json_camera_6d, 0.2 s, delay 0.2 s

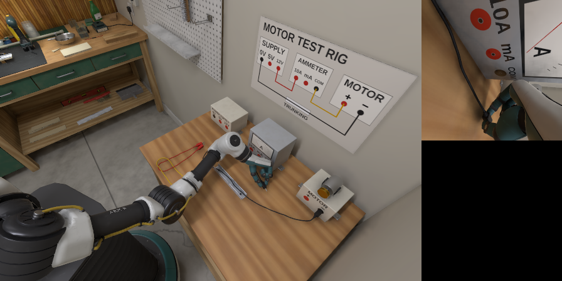R 211 169 825, 23 96 14, 95 -25 19, 3, tips 15 33 124, 16 57 125, 7 44 68, -10 41 60, -21 39 54. Base. Camera 767, -3 -65 -76
{"arm": {"position": [0.211, 0.169, 0.825], "rotation": [-0.214, -0.093, 0.972, 0.950, -0.250, 0.186], "gripper": 0.003, "thumb": [0.015, 0.033, 0.124], "index": [0.016, 0.057, 0.125], "middle": [0.007, 0.044, 0.068], "ring": [-0.010, 0.041, 0.060], "little": [-0.021, 0.039, 0.054]}, "base": [0.000, 0.000, 0.000]}

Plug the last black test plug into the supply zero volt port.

{"arm": {"position": [0.211, 0.149, 0.801], "rotation": [-0.214, -0.094, 0.972, 0.950, -0.251, 0.185], "gripper": 0.000, "thumb": [0.016, 0.039, 0.123], "index": [0.017, 0.051, 0.123], "middle": [0.007, 0.044, 0.065], "ring": [-0.010, 0.041, 0.058], "little": [-0.021, 0.040, 0.053]}, "base": [0.000, 0.000, 0.000]}
